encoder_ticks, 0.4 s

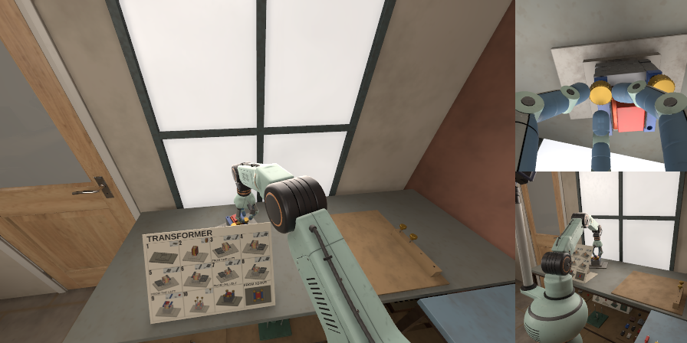R joints -16 52 59 -2 65 -60, 628 180 120, 0 -1 -100, 22 97 -1, 26, tips 0 -21 146, 18 10 146, -18 10 146. Torso joints 321. Base. Camera 57 198 734, 84 -11 -53, -13 -99 0
1865,2644,2723,2029,2786,1362,26,0,-21,146,18,10,146,-18,10,146,321,0,0,2048

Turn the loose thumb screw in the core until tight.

1864,2644,2722,2028,2786,789,19,0,-19,146,16,9,145,-15,8,145,321,0,0,2048
